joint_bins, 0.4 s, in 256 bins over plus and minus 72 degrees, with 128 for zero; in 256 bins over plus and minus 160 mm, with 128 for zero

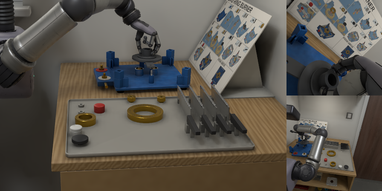R joints 133 12 68 91 -85 -78 89, 513 56 105, 0 0 -100, 96 -26 0, 28, tips 14 18 105, 21 59 106, 5 58 105, -9 35 47. Torso joints 613. Base. Camera 290 -1520 549, 12 93 -36, 99 -13 2

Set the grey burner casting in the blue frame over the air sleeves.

128 133 127 135 125 133 129 42 128 128 128 128 128 128 128 128 128 128 128 128 128 128 128 128
